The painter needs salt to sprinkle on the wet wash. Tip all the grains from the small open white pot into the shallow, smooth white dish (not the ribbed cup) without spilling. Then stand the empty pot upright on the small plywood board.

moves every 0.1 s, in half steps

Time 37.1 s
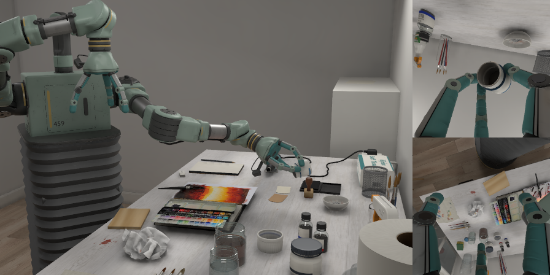C512 R428546565500600500589500545142t500418647i571541647m429541647e360503557 L570602601574538444520567572033t500553647i509496647m490494647e467566599

Re502502500 L387476494476522557500e511378491
L377478493476520557500e506380497
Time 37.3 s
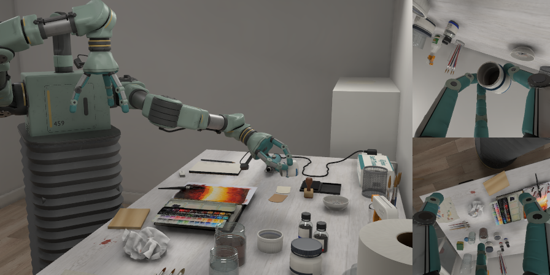C512 R428546565500600500589500545142t500418647i571541647m429541647e360503557 L559600600563545437512575565033t500553647i509496647m490494647e468555598

R496498502 L369482494474520555500e509382507
L359486495470520555500e512392515
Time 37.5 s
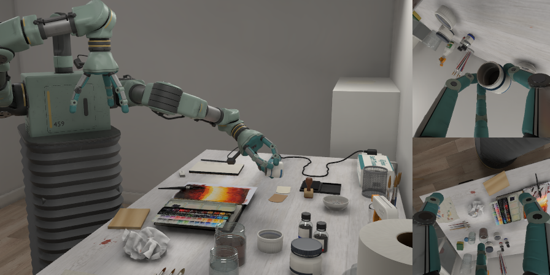C512 R428546565500600500589500545142t500418647i571541647m429541647e360503557 L548599599552549430502581559033t500553647i509496647m490494647e468545598

L354488493469520553500e512400519
L353492493472520555500
